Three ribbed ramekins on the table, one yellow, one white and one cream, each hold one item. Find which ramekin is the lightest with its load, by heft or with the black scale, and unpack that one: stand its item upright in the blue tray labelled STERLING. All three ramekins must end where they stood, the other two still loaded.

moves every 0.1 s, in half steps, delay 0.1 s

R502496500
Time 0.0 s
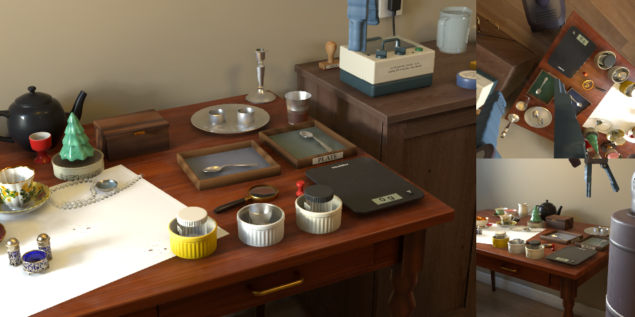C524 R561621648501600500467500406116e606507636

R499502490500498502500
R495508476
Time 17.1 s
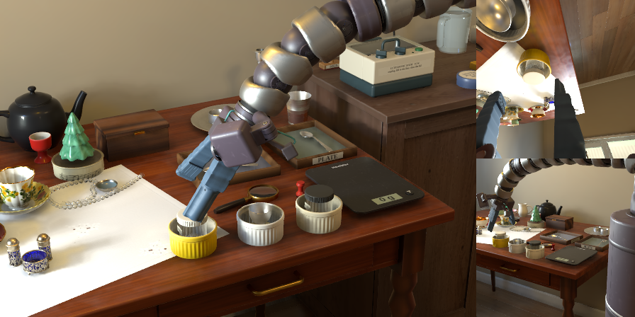C524 R477667555449585487524499403116e571575579

hold
R500512502
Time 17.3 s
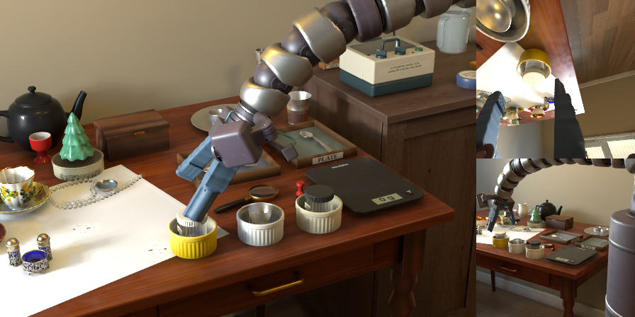C524 R477667555448585487524499403116e571575579

R498530502
R498552504
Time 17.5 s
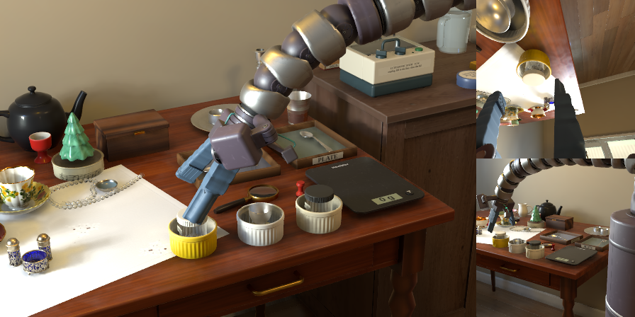C524 R477669555448585487524499403116e571576579

R498562506500500502500
R500556506
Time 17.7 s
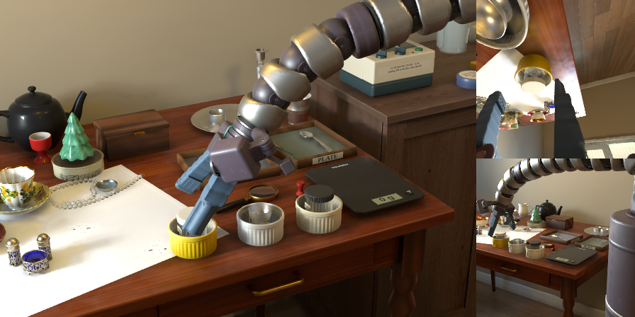C524 R477676556449585487524500403116e570582579

R500540506
R502522504
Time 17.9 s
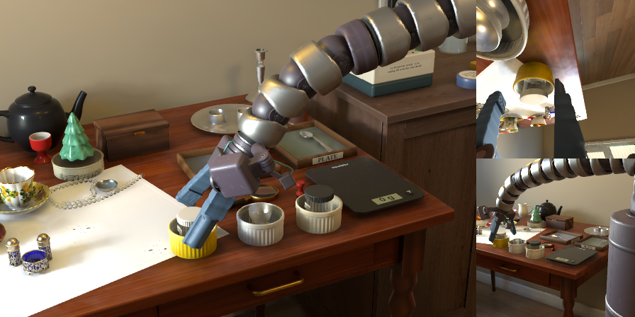C524 R476682556448585487524500403116e570590579

R504514502
R502504502
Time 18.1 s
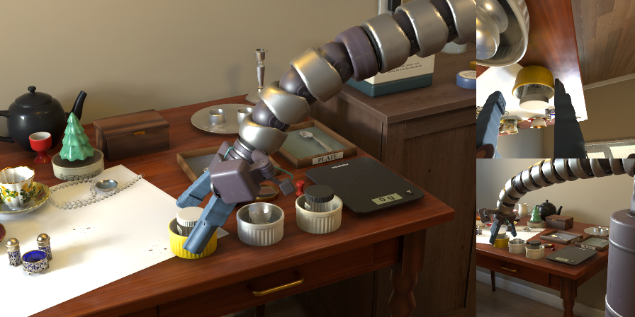C524 R476685557448584487524500403116e570593580

hold
hold
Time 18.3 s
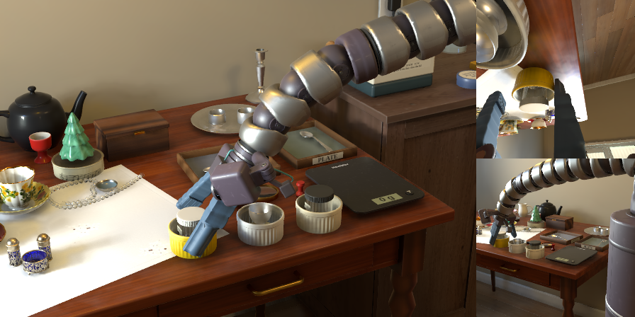C524 R476686557448584487524500403116e570594580

R502494500500500500463
hold
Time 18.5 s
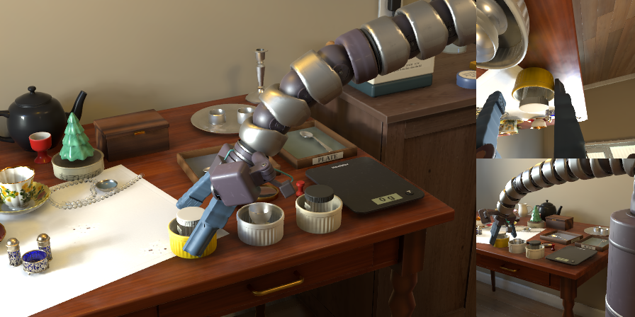C524 R476685557448584487524500403115e570594580

hold
hold
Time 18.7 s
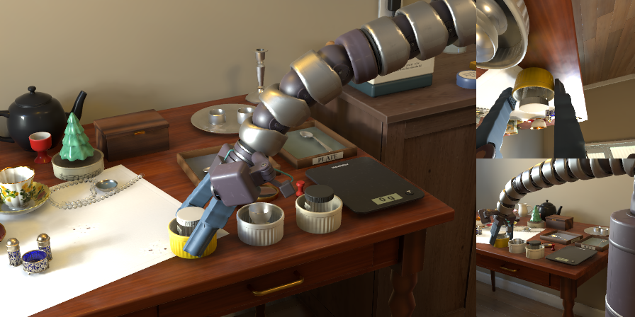C524 R476685557448584487524500403092e570594580

hold
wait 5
R502488500
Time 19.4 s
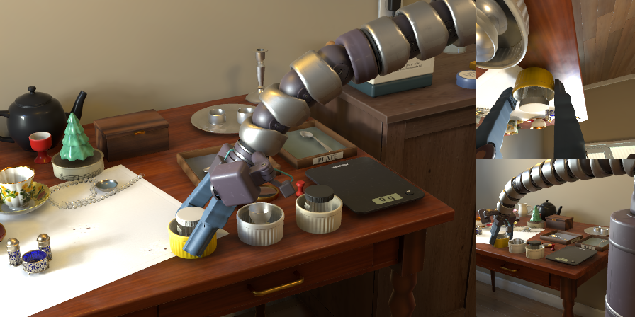C524 R476685557448584487524500403092e570594580

R502480500
R502476502
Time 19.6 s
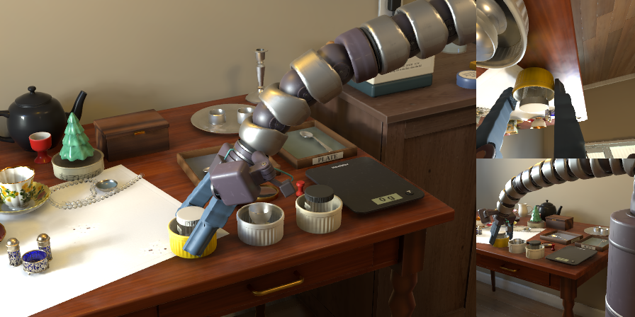C524 R476684557448584487524500403092e570593580

R504478502
R504478502
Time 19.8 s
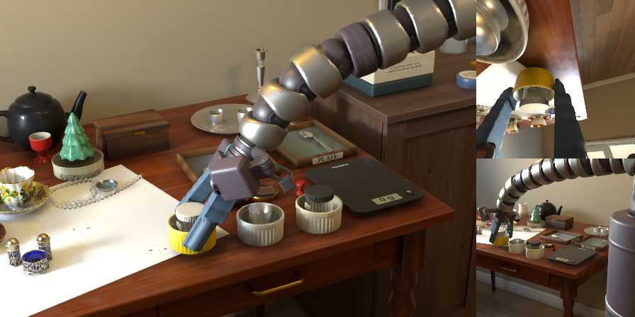C524 R476683557448584486524499403092e570591580

R502480502
hold
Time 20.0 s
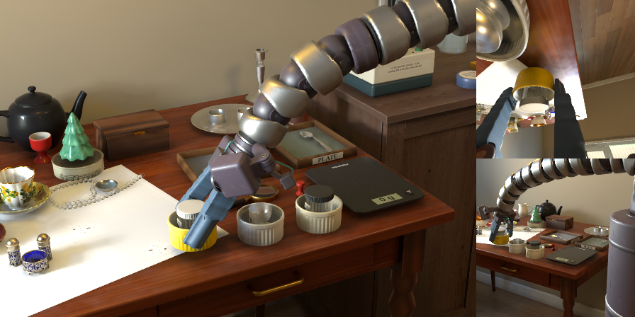C524 R477681557448584487524499403092e570589580

hold
R500492502502498502500
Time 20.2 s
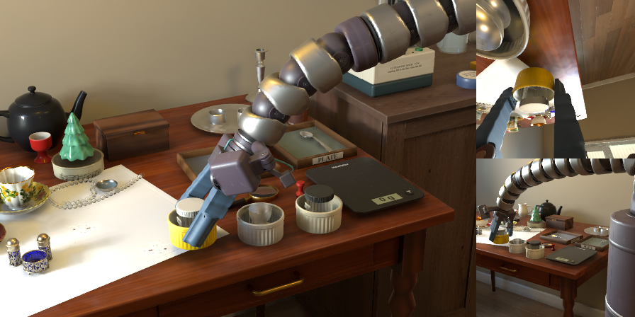C524 R476681557448585487524499403092e570588580

R502492502
hold
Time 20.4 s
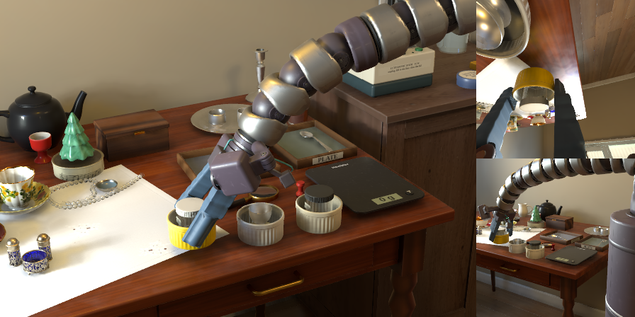C524 R476680557448584487525500403092e570588580

hold
hold
hold
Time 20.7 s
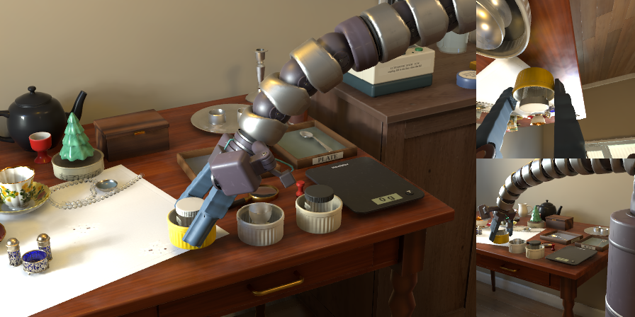C524 R476680557448584487525500403092e570588580

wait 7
R502504502
R502516502
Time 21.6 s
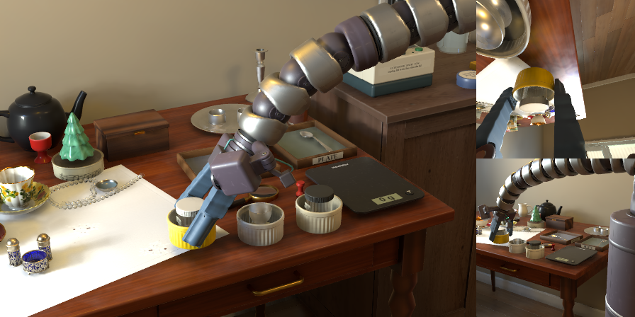C524 R476680557448584487525500403092e570588580

R502518502
R504514504
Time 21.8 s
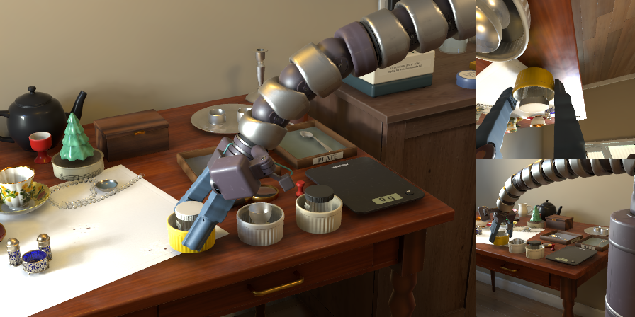C524 R476683557448584487525500403092e570591580

R504508504
R502504502500502500524
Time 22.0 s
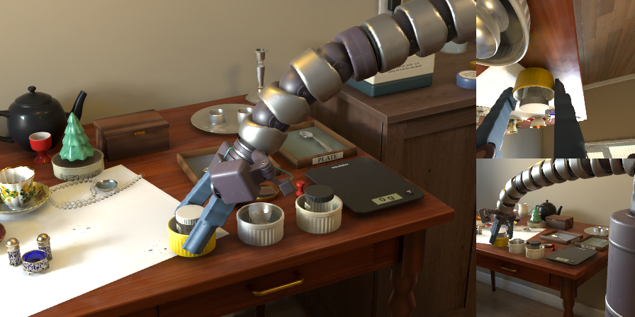C524 R476685557448584487525500403092e570593580

hold
R504496500500500500500
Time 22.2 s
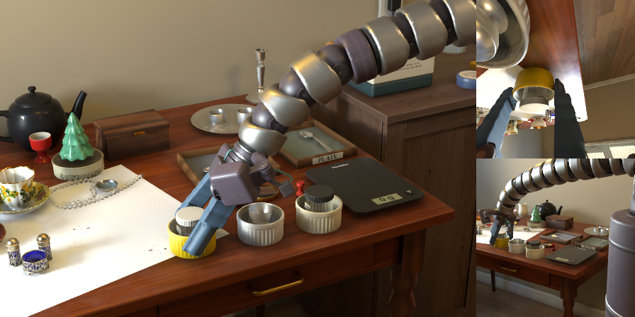C524 R476686557448584487524500403096e570594580

hold
hold
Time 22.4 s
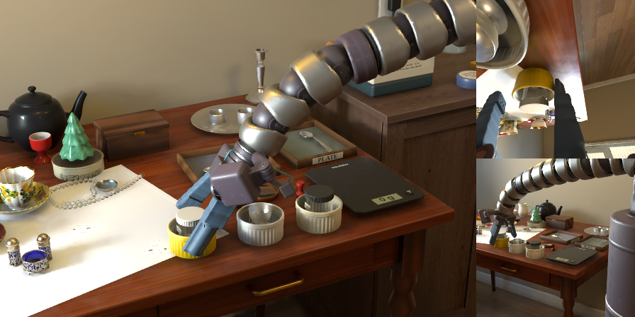C524 R476685557448584487524500403116e570594580

hold
hold
R504476498
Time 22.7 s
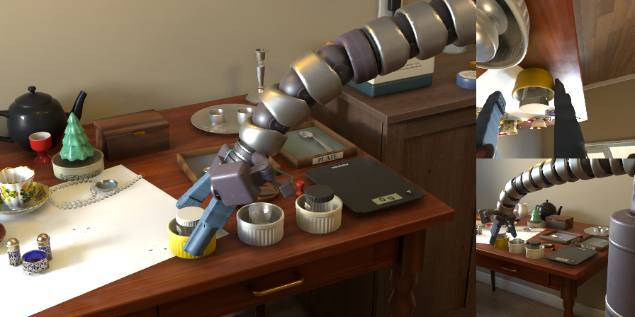C524 R476686557448584487524500403116e570594580

R504452494
R506426494
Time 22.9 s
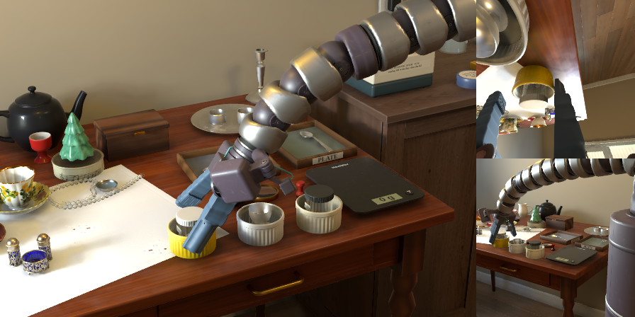C524 R476682556447584487525500403116e570592580

R504404500
R516400507500500494500
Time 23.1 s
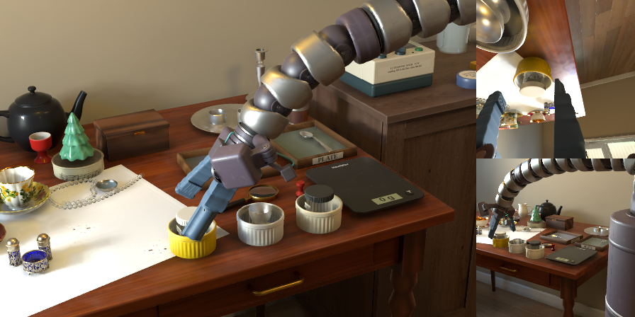C524 R476674556447584487525500403116e570584579

R529412514497498490460
R551448523497496484460
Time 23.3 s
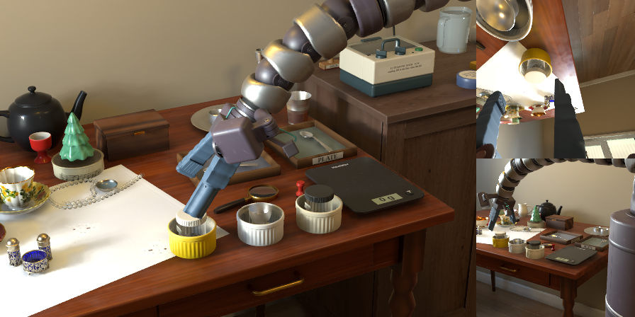C524 R478664557449585486525499403115e571573580

R570480532497496480460
R586512537495496476463
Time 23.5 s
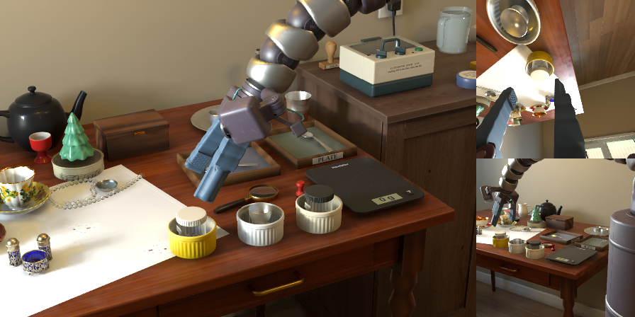C524 R484659560453587485526497403083e572563583

R595528543495496474500
R586532541495496478500
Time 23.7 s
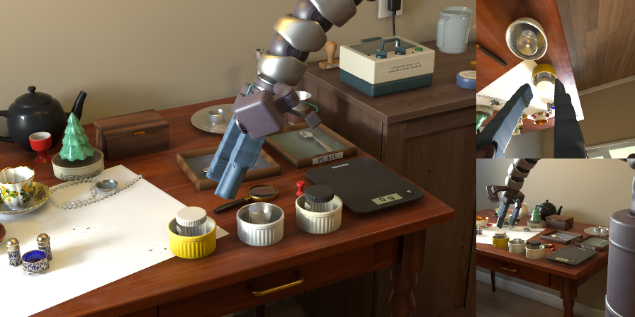C524 R494662564460590483526493404056e573558587

R578530536497496482500
R551518523
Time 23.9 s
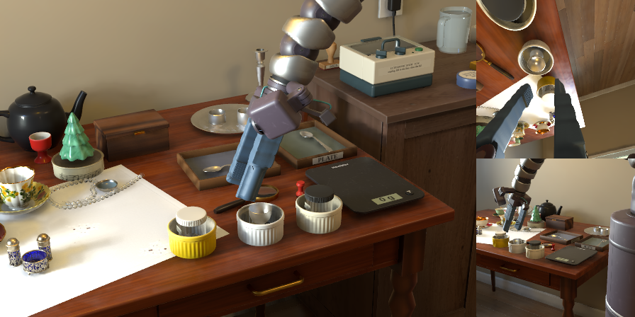C524 R503665568466592481527490404056e574555592

R529508512
R510500503
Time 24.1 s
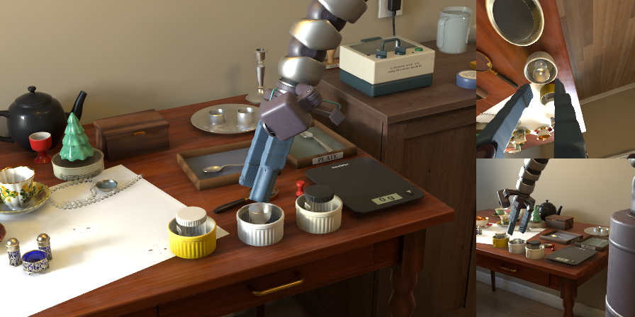C524 R507667571469593480527489405056e575554594

hold
hold
